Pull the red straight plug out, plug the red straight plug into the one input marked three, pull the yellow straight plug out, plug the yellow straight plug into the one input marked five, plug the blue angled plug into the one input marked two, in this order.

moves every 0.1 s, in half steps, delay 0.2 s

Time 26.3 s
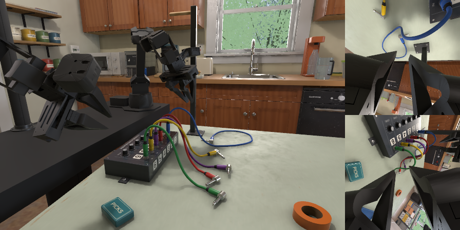C516 R467532347553564555520427566026 L518538416539589523437508578023

L562558514486462502500
L551554509486464500500
L543550507486466500500
L536548506486466500500
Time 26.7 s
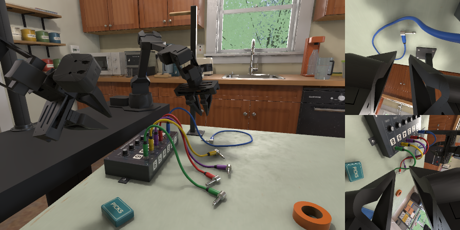C516 R467532347553564555520427566026 L528550421531591526421510561023

L532542505486470500500
L528536505488472500500
L522526502488478500500
L516518499490482500500
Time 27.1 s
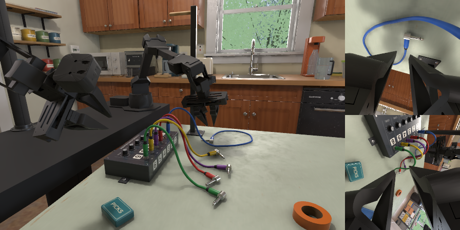C516 R467532347553564555520427566026 L533560422526593527411512545023

L513506496
hold
hold
hold
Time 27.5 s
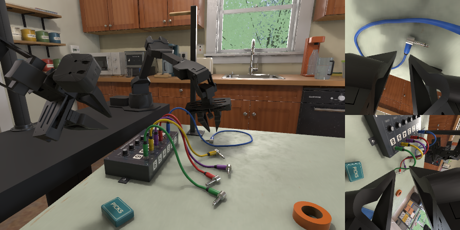C516 R467532347553564555520427566026 L534564423522594526408512536023

L507488493
L509480495495498495500
L511466498491500492500
L512468502489500492500
L511476506
L512478504489500490500
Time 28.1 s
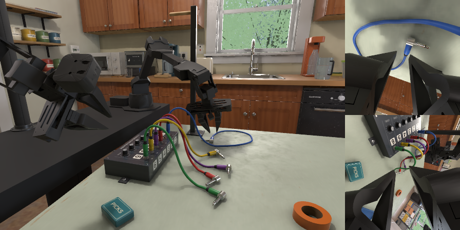C516 R467532347553564555520427566026 L535565424522594526407512536023

L512478502
L510488504493500493500
L509504508496500497500
L507510509498500500500
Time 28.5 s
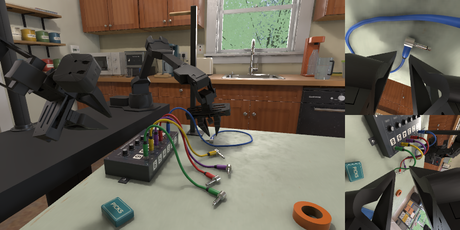C516 R467532347553564555520427566026 L535570426523594525408513536023

L507506505
L504502503
L504498501500500498500
hold
